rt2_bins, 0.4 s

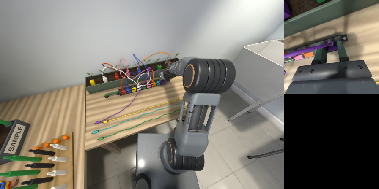R 586 8 61, 48 12 -87, 22 -98 -2, 32. Base. Head 1 53. Camera 14 168 603, 60 1 -80, 2 -100 0

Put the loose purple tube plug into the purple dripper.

0 112 124 147 130 128 126 167 128 128 128 128 128
